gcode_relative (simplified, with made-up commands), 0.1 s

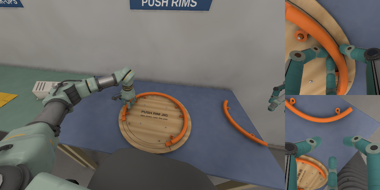R 521 -438 236, 0 0 -100, -100 -3 0, 46, tips 0 -32 147, 27 16 147, -27 16 147. L 545 233 26, 1 6 -100, 14 99 6, 20, tips 0 23 145, 11 -11 143, -10 -11 142. Base. Camera 106 20 570, 70 19 -69, 25 -97 0

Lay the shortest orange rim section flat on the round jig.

T1 G91 G1 X0.0 Y0.0 Z0.0 A0.0 B0.0 C0.0 S46.7
T2 G91 G1 X0.7 Y-0.1 Z0.5 A0.0 B0.0 C0.0 S55.2
T2 M100 (thumb) 0.0 1.7 0.1
T2 M100 (index) 4.4 0.7 0.3
T2 M100 (middle) -4.5 0.0 0.2
